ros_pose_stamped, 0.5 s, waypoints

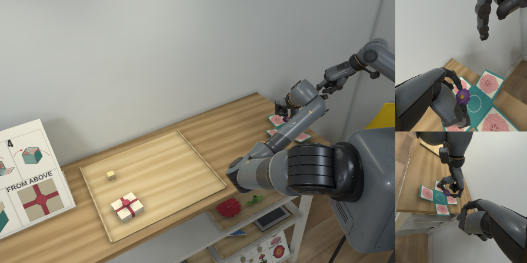R 645 -92 128, 17 -4 -98, 27 96 1, 0, tips 35 77 94, 30 110 120, 6 40 65, -13 38 59. L 605 85 44, -1 -1 -100, -98 -18 1, 20, tips 17 -21 108, 26 -71 109, 6 -44 67, -13 -41 60. Camera -397 480 833, 78 -3 -63, -8 -100 -5
right_pose: {position: {x: 0.6454, y: -0.0924, z: 0.1280}, orientation: {x: 0.135, y: 0.987, z: -0.007, w: 0.087}}
right_gripper: {position: 0.0000}
right_thumb: {thumb_x: 0.0349, thumb_y: 0.0773, thumb_z: 0.0942}
right_index: {index_x: 0.0295, index_y: 0.1099, index_z: 0.1203}
right_middle: {middle_x: 0.0056, middle_y: 0.0403, middle_z: 0.0650}
right_ring: {ring_x: -0.0130, ring_y: 0.0375, ring_z: 0.0593}
left_pose: {position: {x: 0.6045, y: 0.0851, z: 0.0444}, orientation: {x: 0.767, y: -0.641, z: 0.000, w: 0.004}}
left_gripper: {position: 0.0201}
left_thumb: {thumb_x: 0.0172, thumb_y: -0.0207, thumb_z: 0.1078}
left_index: {index_x: 0.0262, index_y: -0.0709, index_z: 0.1087}
left_middle: {middle_x: 0.0056, middle_y: -0.0438, middle_z: 0.0670}
left_ring: {ring_x: -0.0134, ring_y: -0.0414, ring_z: 0.0599}

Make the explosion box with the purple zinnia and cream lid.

right_pose: {position: {x: 0.6452, y: -0.0922, z: 0.1282}, orientation: {x: 0.135, y: 0.987, z: -0.008, w: 0.090}}
right_thumb: {thumb_x: 0.0356, thumb_y: 0.0776, thumb_z: 0.0945}
right_index: {index_x: 0.0297, index_y: 0.1104, index_z: 0.1206}
right_middle: {middle_x: 0.0056, middle_y: 0.0406, middle_z: 0.0641}
right_ring: {ring_x: -0.0125, ring_y: 0.0373, ring_z: 0.0600}
left_pose: {position: {x: 0.6033, y: 0.0802, z: 0.0140}, orientation: {x: 0.778, y: -0.629, z: 0.000, w: 0.004}}
left_gripper: {position: 0.0054}
left_thumb: {thumb_x: 0.0173, thumb_y: -0.0226, thumb_z: 0.1074}
left_index: {index_x: 0.0262, index_y: -0.0683, index_z: 0.1082}
left_middle: {middle_x: 0.0056, middle_y: -0.0437, middle_z: 0.0675}
left_ring: {ring_x: -0.0132, ring_y: -0.0409, ring_z: 0.0603}
